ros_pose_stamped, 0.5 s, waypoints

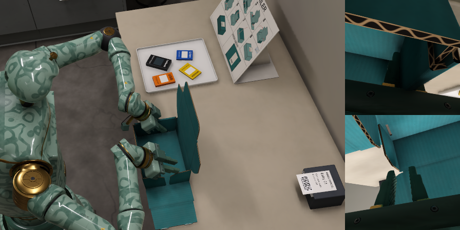R 539 -148 101, 75 4 -66, 0 100 6, 22. L 537 73 28, 53 0 -85, 1 100 0, 10. Base. Camera 387 -1004 1483, 11 61 -79, 98 -20 -2
right_pose: {position: {x: 0.5390, y: -0.1480, z: 0.1012}, orientation: {x: 0.012, y: 0.912, z: 0.027, w: 0.408}}
right_gripper: {position: 0.0225}
left_pose: {position: {x: 0.5374, y: 0.0725, z: 0.0278}, orientation: {x: 0.003, y: 0.962, z: -0.002, w: 0.273}}
left_gripper: {position: 0.0102}
base: {forward: 0.0000, left: 0.0000, turn_left: 0.000}

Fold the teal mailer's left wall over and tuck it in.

right_pose: {position: {x: 0.5405, y: -0.1480, z: 0.1008}, orientation: {x: 0.016, y: 0.911, z: 0.022, w: 0.411}}
left_pose: {position: {x: 0.5370, y: 0.0721, z: 0.0350}, orientation: {x: -0.002, y: 0.962, z: 0.001, w: 0.273}}
left_gripper: {position: 0.0062}
base: {forward: -0.0001, left: 0.0003, turn_left: -0.001}
